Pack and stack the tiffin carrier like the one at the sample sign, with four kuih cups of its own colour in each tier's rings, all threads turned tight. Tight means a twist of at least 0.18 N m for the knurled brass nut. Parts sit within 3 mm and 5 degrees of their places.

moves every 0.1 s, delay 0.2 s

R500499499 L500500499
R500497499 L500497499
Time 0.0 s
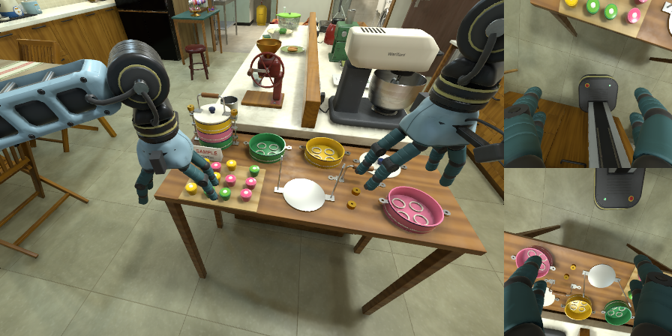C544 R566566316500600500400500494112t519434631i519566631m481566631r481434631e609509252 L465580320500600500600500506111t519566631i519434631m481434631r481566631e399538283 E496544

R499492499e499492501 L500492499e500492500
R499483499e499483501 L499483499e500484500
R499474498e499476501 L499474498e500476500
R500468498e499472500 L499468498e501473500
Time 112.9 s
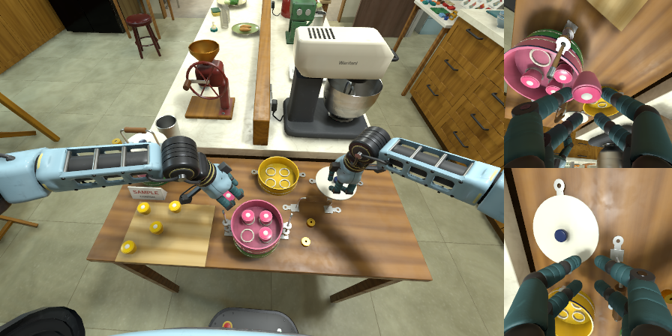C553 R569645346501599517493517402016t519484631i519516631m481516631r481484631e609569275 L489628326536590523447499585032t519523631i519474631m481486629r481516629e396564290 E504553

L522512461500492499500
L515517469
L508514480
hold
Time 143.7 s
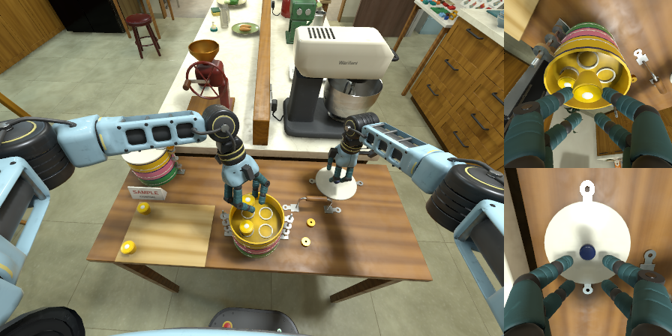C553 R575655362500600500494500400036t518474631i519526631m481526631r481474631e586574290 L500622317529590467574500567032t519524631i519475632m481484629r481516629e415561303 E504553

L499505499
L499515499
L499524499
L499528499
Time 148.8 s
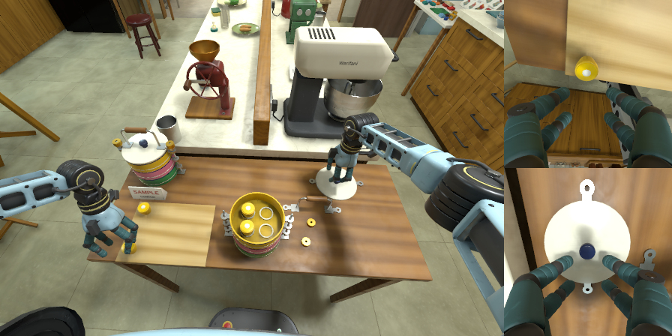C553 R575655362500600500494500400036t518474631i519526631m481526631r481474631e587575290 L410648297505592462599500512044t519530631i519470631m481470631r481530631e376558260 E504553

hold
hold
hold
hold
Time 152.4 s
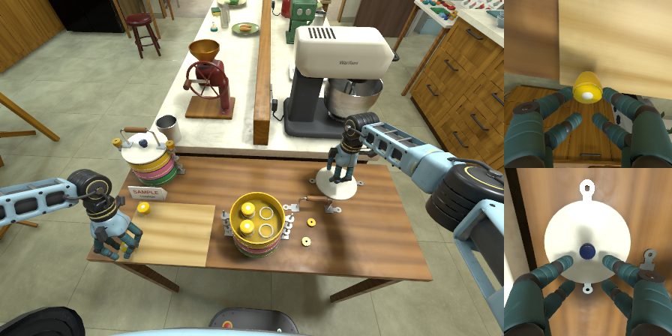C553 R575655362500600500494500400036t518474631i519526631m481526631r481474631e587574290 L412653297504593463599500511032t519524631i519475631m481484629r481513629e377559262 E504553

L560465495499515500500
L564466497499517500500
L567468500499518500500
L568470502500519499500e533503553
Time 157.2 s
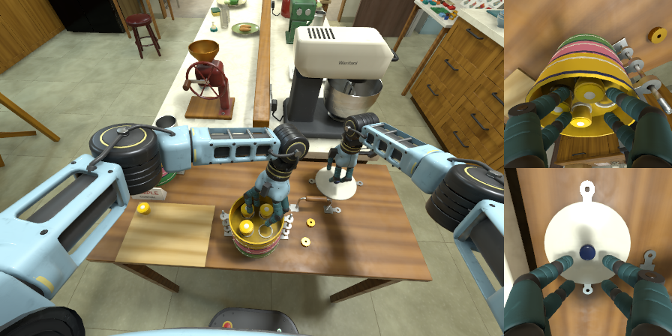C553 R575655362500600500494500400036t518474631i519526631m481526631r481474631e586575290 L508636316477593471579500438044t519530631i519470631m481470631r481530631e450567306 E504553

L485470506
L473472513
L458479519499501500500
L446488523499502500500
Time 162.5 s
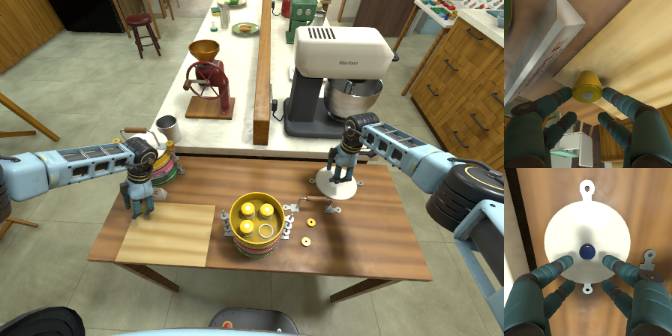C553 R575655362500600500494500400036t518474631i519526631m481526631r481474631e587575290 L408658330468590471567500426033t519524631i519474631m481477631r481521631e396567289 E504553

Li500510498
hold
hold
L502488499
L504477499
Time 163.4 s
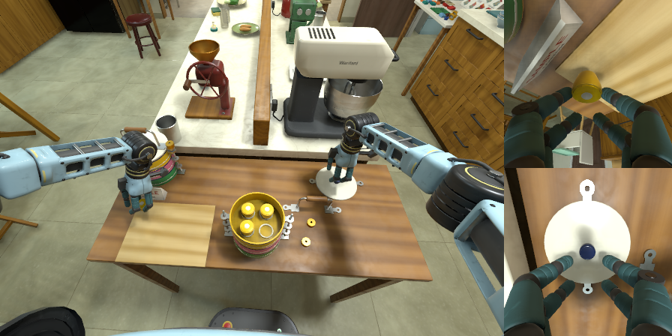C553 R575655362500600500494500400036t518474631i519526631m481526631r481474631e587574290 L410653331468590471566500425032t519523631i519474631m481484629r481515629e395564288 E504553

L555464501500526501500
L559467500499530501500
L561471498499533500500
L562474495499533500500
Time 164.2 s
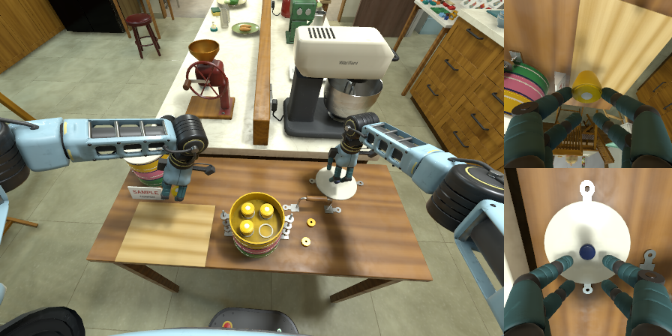C553 R575655362500600500494500400036t518474631i519526631m481526631r481474631e587574290 L446630331456590495511500401032t519523631i519474631m481484629r481515629e405556298 E504553

L564482484500533499500
L563483481500533499500
L562485479500533499500
L562486477500533500500
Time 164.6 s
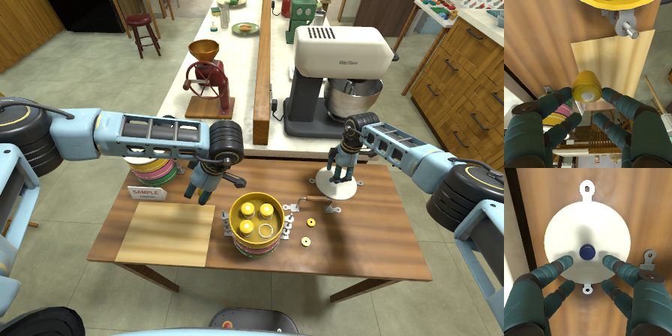C553 R575655362500600500494500400036t518474631i519526631m481526631r481474631e587574290 L467624327458590512473500404032t519523631i519474631m481484629r481515629e417554304 E504553

L561488474500532500500
L560491472500529500500
L556495470499523499500
L551500471499516499500
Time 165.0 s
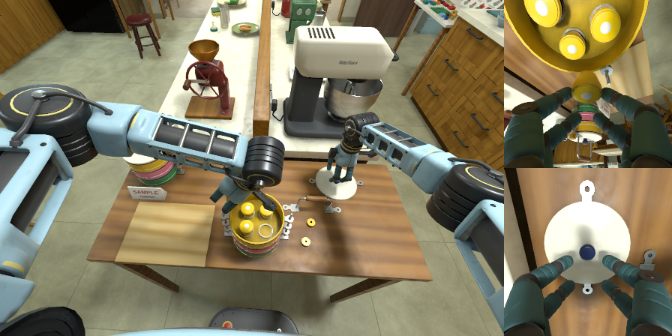C553 R575655362500600500494500400036t518474631i519526631m481526631r481474631e587574290 L488619320465590527439500420032t519523631i519474631m481484629r481515629e431552308 E504553

L541507474
L530514478500504499500
L517512485
L508507492
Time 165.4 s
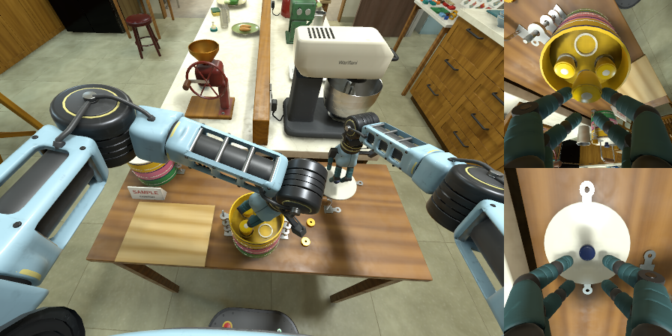C553 R575655362500600500494500400036t518474631i519526631m481526631r481474631e586574290 L504620311470590532426499432032t519523631i519474631m481484629r481515629e446552309 E504553

hold
hold
hold
hold
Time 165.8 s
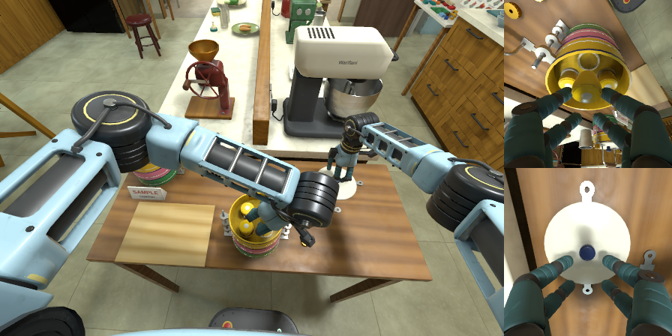C553 R575655362500600500494500400036t518474631i519526631m481526631r481474631e586574290 L507622309471590532426500433032t519523631i519474631m481484629r481515629e451554308 E504553

hold
L498500499
L497500499
hold
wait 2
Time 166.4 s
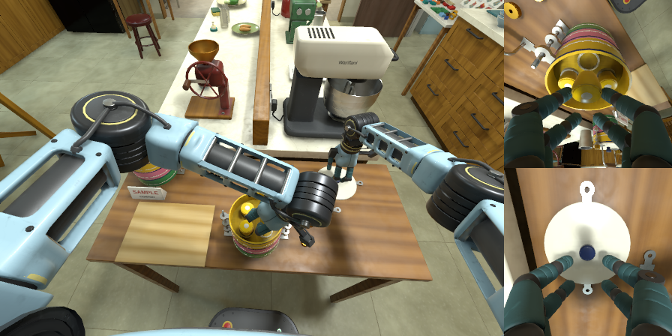C553 R575655362500600500494500400036t518474631i519526631m481526631r481474631e586574290 L507623309471590532426500433032t519523631i519474631m481484629r481515629e451554308 E504553

hold
L498508499
L498516499
L498521498
L498522498
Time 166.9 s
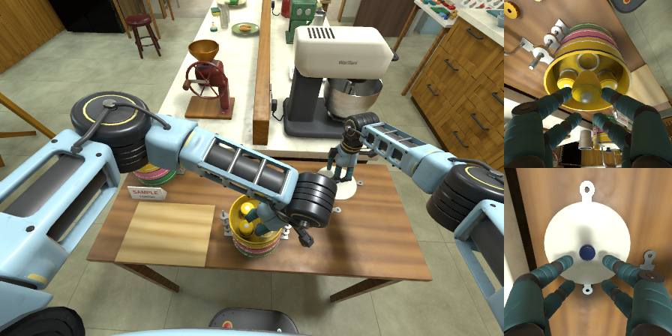C553 R575655362500600500494500400036t518474631i519526631m481526631r481474631e586574290 L507624309471590532426500433032t519523631i519474631m481484629r481515629e451555308 E504553

L498521498
L499519499
L499515499
L499512499t500496499i500508498
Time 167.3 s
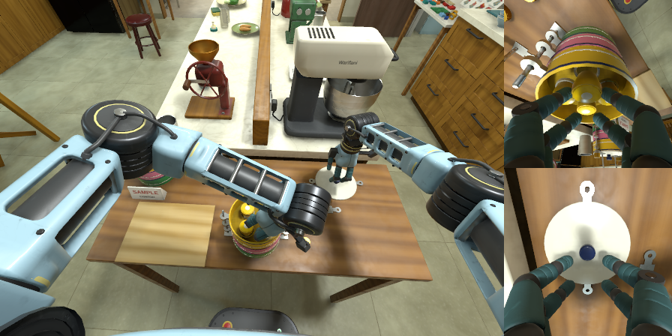C553 R575655362500600500494500400036t518474631i519526631m481526631r481474631e586574290 L507631309471590532426500433032t519523631i519474631m481484629r481515629e452558308 E504553

L499507499t500499500i500503500
Lt500501500i500499500m500499500r500501500
Lt500503500i500497500m500497500r500504500
Lt500505500i500495500m500494501r500506501
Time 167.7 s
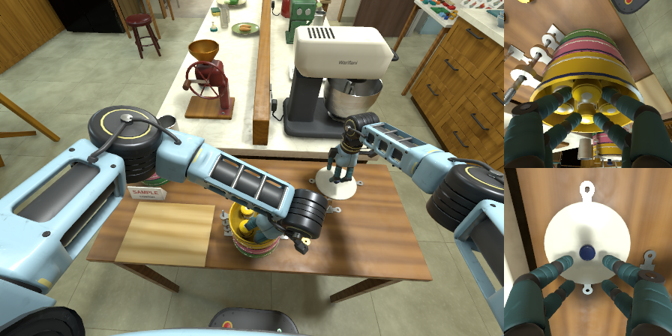C553 R575655362500600500494500400036t518474631i519526631m481526631r481474631e586574290 L507635309471590532426500433033t519524631i519474631m481484629r481515629e453560307 E504553

Lt500507500i500493500m500489501r500512501
Lt500504500i500497500m500490502r500511502
Li500501500m500492501r500509501
Li500502500m500495501
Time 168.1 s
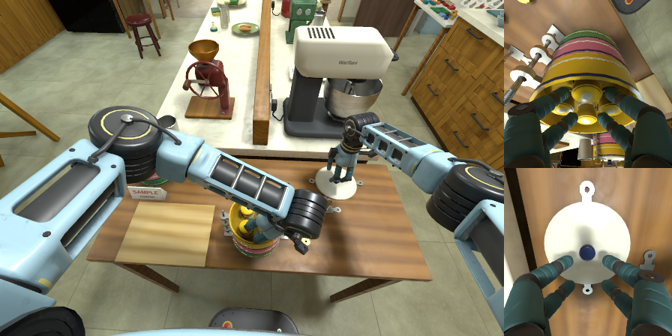C553 R575655362500600500494500400036t518474631i519526631m481526631r481474631e586574290 L507635309471590532426500433045t519529631i519468631m481477630r481522630e453560307 E504553

Lr500503500
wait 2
R499506498 L498489499
R499513499 L496479499
R499517499 L487473501499497499500
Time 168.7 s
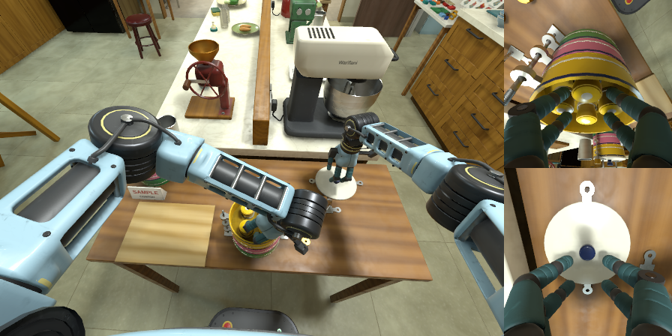C553 R575655362500600500494500400036t518474631i519526631m481526631r481474631e586574290 L507635309471590532426500433044t519530631i519469631m481471631r481529631e453560307 E504553

R498517499 L475473502498492498500
R498515498 L465477504497482496500
R499512498t500506500i500494500m500494500r500506500 L459482504496473495500t500495500i500505500m500504500r500495500
R499508498t500512500i500488500m500488500r500512500 L456487504495467494500t500492498i500512497m500512497r500489498
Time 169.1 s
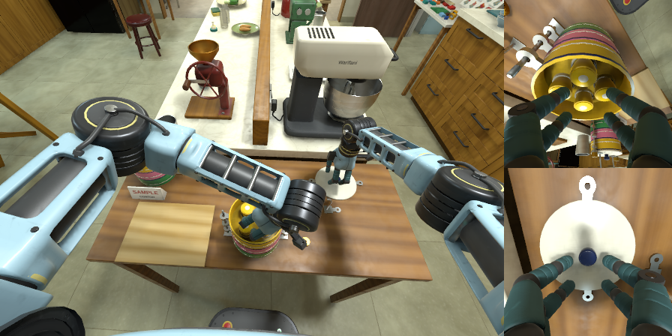C553 R575660362499600500494500400036t518474631i519526631m481526631r481474631e582577291 L503628309471591531428500431044t519530631i519470631m481471631r481530631e448556309 E504553

Rt500504499i500495499m500494499r500505499 L456490503495464493500t500496500i500505500m500504500r500496500
Rt500513495i500480493m500479492r500520493 L457492502496463492500t500490498i500516496m500515496r500485496
Rt500522489i500467482m500467481r500532482 L457493501497462492500t500501501i500498501m500497501r500502501
Rt500529484i500459473m500462473r500538474 L458493501498462491500
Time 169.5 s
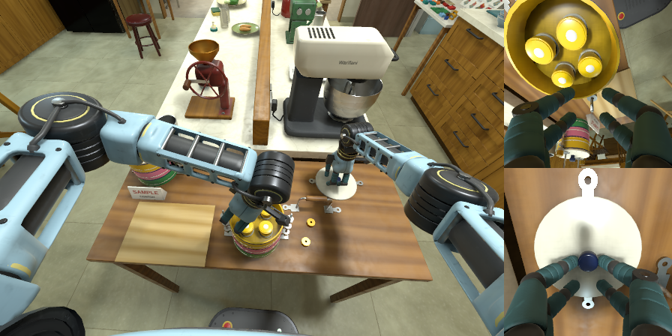C553 R575663362500600500494500400022t518481631i519519631m481518631r481482631e579578291 L490623311470594516454500411031t519524630i519477630m481478630r481523630e432555308 E504553

Rt500528485m500473480r500527480 L458494500499462491500m500493502
Rt500528485i500459472r500528480 L459495500500462491500
Rm500473481 L459496500501462491500
L460496500502463491500
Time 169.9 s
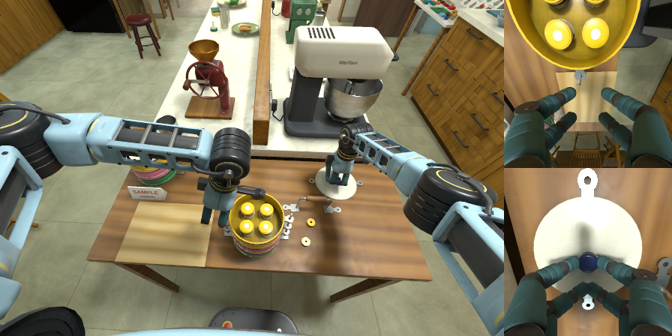C553 R575663362500600500494500400017t518484629i519517630m481504625r481495626e579578291 L477621311477597501496500400031t519524631i519477631m481476631r481523631e414555303 E504553

L460496500503463492500
L461497499504463492500
L461497500505463493500
L460498500505465494500
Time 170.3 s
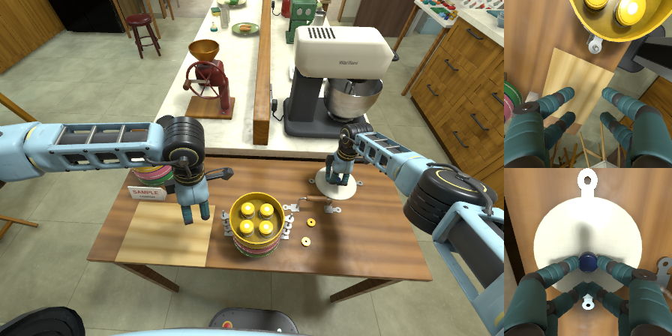C553 R575663362500600500494500400017t518483629i519517630m481504626r481495626e579578291 L464620311488599495538500408033t519525631i519475631m481475631r481524631e397555293 E504553

L459499502505469495500
L460502503504478496500
L464504503503487498500
L475504502
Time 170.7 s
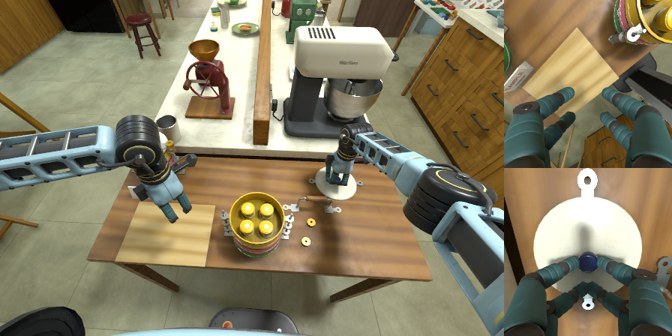C553 R575663362500600500494500400017t518484629i519517630m481504626r481495626e579578292 L451619312498600498572500430033t519525631i519475631m481475631r481524631e384555278 E504553

hold
hold
hold
hold
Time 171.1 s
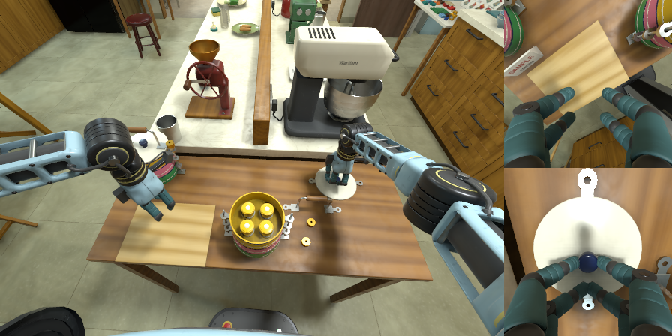C553 R575663362500600500494500400017t518484629i519517630m481504626r481495626e579578292 L441620313500600500579500439033t519525631i519475631m481475631r481524631e380554269 E504553

hold
hold
L501499498
L502499498
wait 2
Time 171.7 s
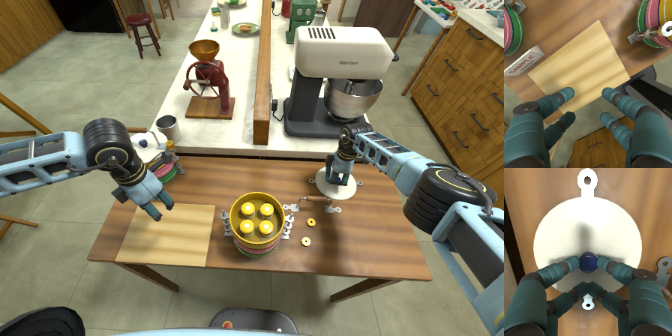C553 R575663362500600500494500400017t518484629i519517630m481504626r481495626e579578292 L441620313500600500579500439033t519525631i519475631m481475631r481524631e379554269 E504553

hold
hold
R499488498
R497476498
R491465497
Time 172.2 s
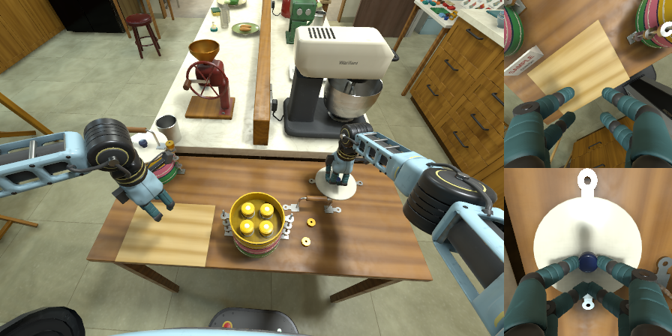C553 R575663362500600500494500400017t518484629i519517630m481504626r481495626e579578292 L442620313500600500579500439033t519525631i519475631m481475631r481524631e379554269 E504553

R483458495
R471455492
R461453489
R453454485
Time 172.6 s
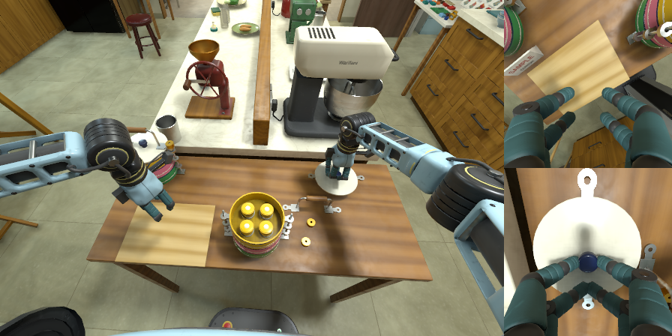C553 R572652362500600500494500400017t518484629i519517630m481504626r481495626e587574290 L441620313500600500579500439033t519525631i519475631m481475631r481524631e379554269 E504553

R449456481
R446459478
R444462474
R443466471e493486507
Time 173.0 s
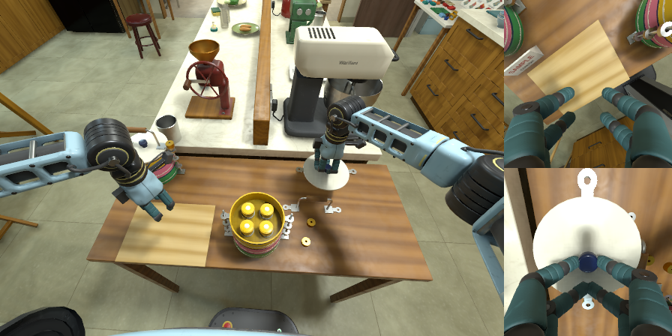C553 R557638357500600500494500400017t518484629i519517630m481504626r481495626e591569290 L441620313500600500579500439033t519525631i519475631m481475631r481524631e379554269 E504553

R442469468e489489508
R442473465
R443476462
R444479459t500527487i500459471m500473480
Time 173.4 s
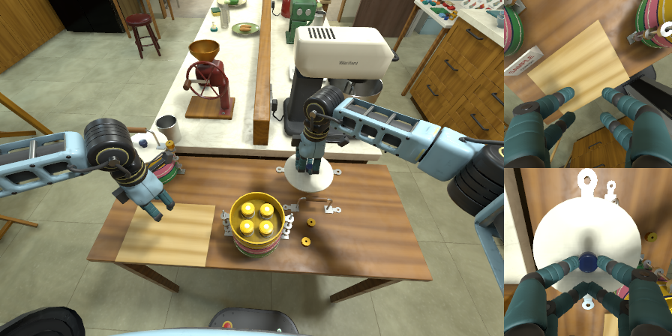C553 R538627349500600501494501400017t518484629i519517630m481504626r481495626e590565292 L442620313500600500579500439033t519525631i519475631m481475631r481524631e379554270 E504553

R445482456
R448486452
R450489450
R455494451
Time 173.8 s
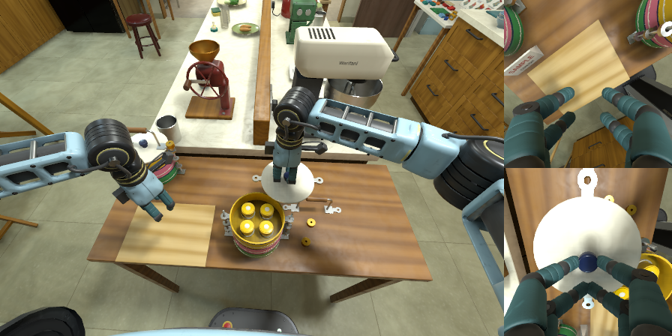C553 R520621336500600501494501400017t518484630i519517630m481504626r481495626e585564294 L442621313500600500579500439033t519525631i519475631m481475631r481524631e380554270 E504553

R461498453
R469503458
R477506464
R486506476
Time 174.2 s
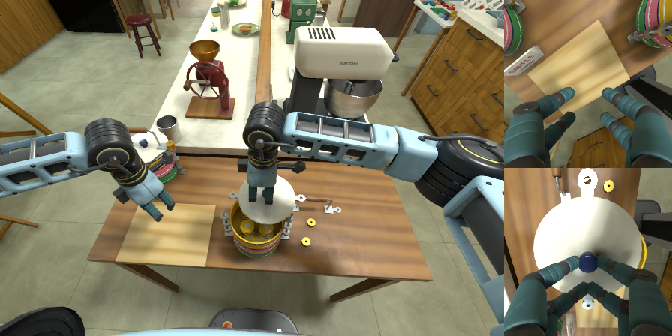C553 R506619322500600501494501400017t518484630i519517630m481504626r481495626e579564297 L442621313500600500579500439033t519525631i519475631m481475631r481524631e380554270 E504553

R493503487
hold
hold
Rr500527481
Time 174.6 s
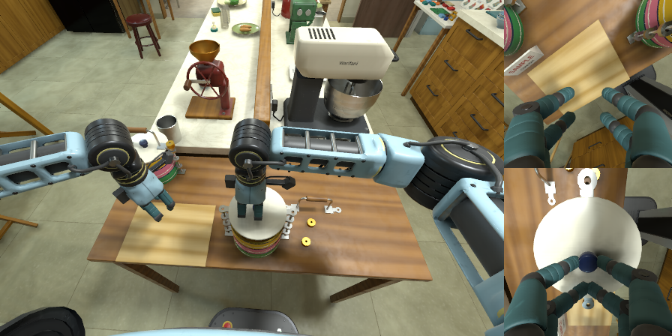C553 R500621313500600500494500400017t518484630i519517630m481504626r481495626e575566297 L442621313500600500579500439033t519525631i519475631m481475631r481524631e380554270 E504553

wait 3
R502499499
Rt500526487i500459472m500474481
hold
hold
R501500499
R502501500
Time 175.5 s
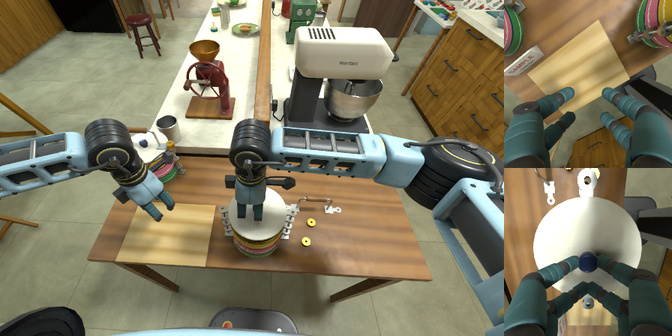C553 R500621313500600500494500400017t518484630i519517630m481504626r481495626e575566297 L442621313500600500579500439033t519525631i519475631m481475631r481524631e380554270 E504553

R502503500
R502504500
R502505499
R502505499
R501505499
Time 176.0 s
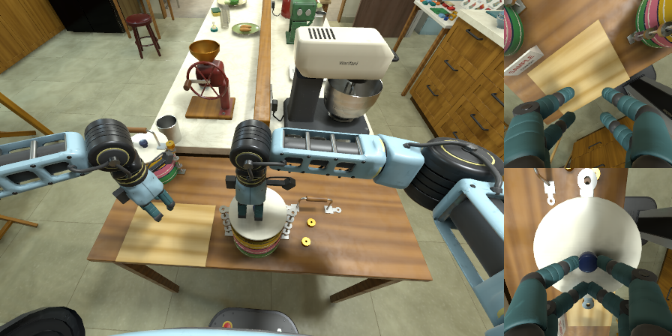C553 R500622313500600500494500400017t518484630i519517630m481504626r481495626e575567297 L442621313500600500579500439033t519525631i519475631m481475631r481524631e380554270 E504553

R501504499
hold
hold
hold
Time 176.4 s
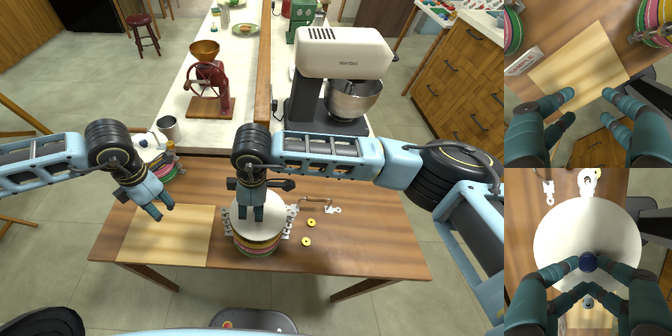C553 R500624314500600500494500400017t518484630i519517630m481504626r481495626e575567297 L442621313500600500579500439033t519525631i519475631m481475631r481524631e380554270 E504553

hold
R501504498
R501510498499500501500
R501512498
R501511499t500520492i500467481m500480487r500521487
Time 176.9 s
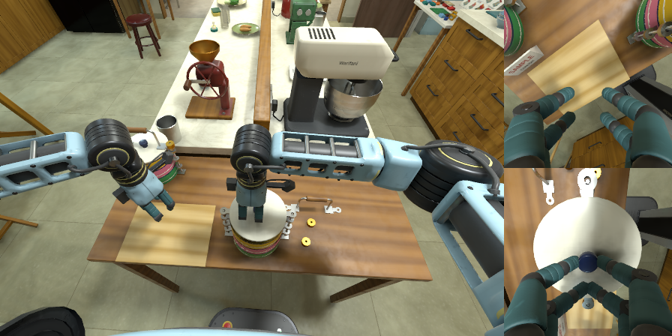C553 R500625314500600500494500400017t518484630i519517630m481504626r481495626e575568297 L442621313500600500579500439033t519525631i519475631m481475631r481524631e380554270 E504553

R501507499t500507497i500488495m500493496r500508496
R501504499t500499500i500501500m500501500r500499500
Rt500497500i500503500m500503500r500497500
Rt500496500i500505500m500504500r500495500
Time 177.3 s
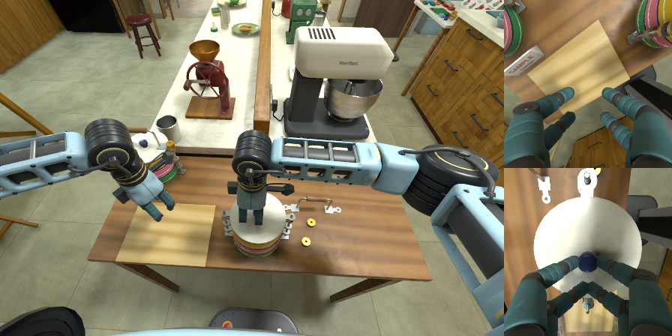C553 R500628313499600499494499400018t518483630i519517630m481505626r481494627e575570296 L442621313500600500579500439033t519525631i519475631m481475631r481524631e380554270 E504553

Rt500492500i500508500m500513502r500487502
Rt500492501i500507501m500515504r500486504
Rt500496501i500503501m500514504r500487504
Rm500509503
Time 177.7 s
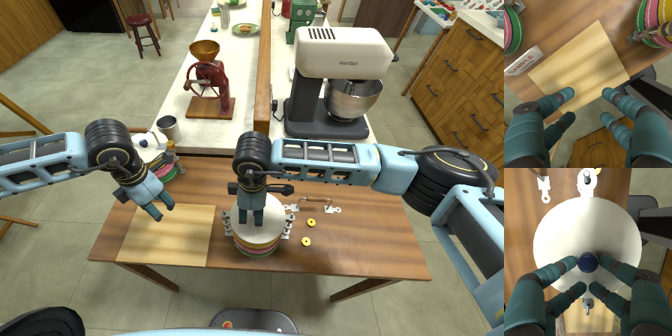C553 R500629313499600499494499400029t518478630i519523630m481510627r481489627e575570296 L442621313500600500579500439033t519525631i519475631m481475631r481524631e380554270 E504553

Rm500506501r500495501
Rr500497500
Rm500502500
hold
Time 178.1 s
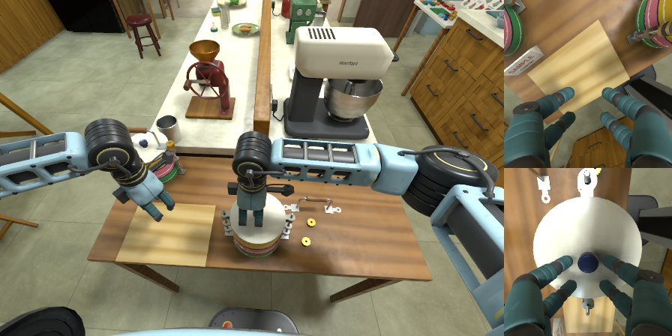C553 R500629313499600499494499400036t518474631i519526631m481524631r481476631e575570296 L442621313500600500579500439033t519525631i519475631m481475631r481524631e380554270 E504553

Rr500499500
hold
R501494499
R501484499
R506475501
R515470505
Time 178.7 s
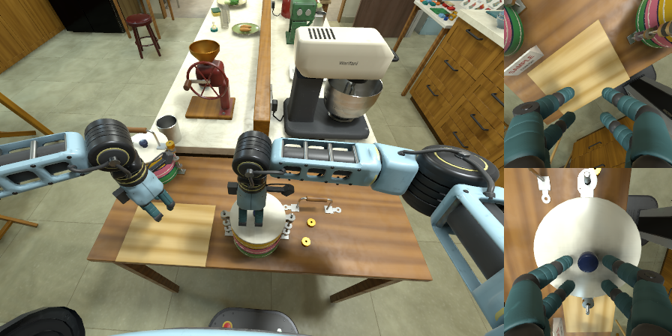C553 R500628313499600499494499400036t518474631i519526631m481526631r481474631e575570296 L442621313500600500579500439033t519525631i519475631m481475631r481524631e380554270 E504553

R528474510
R541486516
R551500520501500499500t500503499i500495499m500496499r500504499
R557512523501501499500t500510497i500484495m500485496r500516496
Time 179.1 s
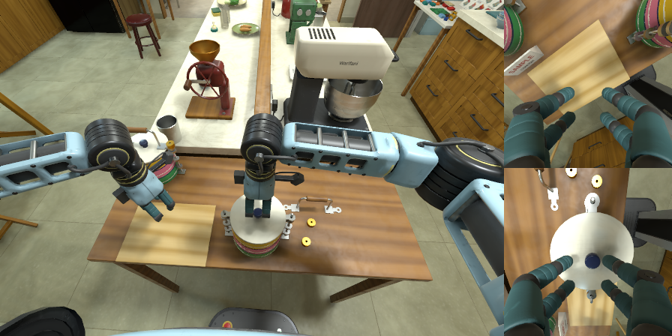C553 R506619316499600499494499400036t518474631i519526631m481526631r481474631e579566296 L442621313500600500579500439033t519525631i519475631m481475631r481524631e380554270 E504553

R558520523t500504499i500493498m500494499r500506499
R558525523t500511497i500483494m500483495r500517495
R557528522t500497502i500507502m500506502r500494502
R556530522i500509503
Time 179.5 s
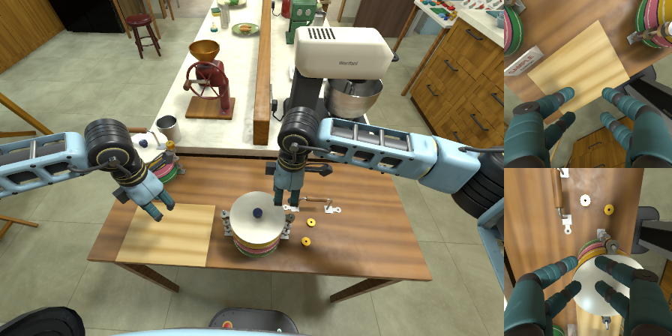C553 R524623323499600500494500400019t518480629i519516629m481517629r481483629e592565291 L442621313500600500579500439033t519525631i519475631m481475631r481524631e379554270 E504553

R553530520
R549529518501500499500t500497501
R542527515
R534526512
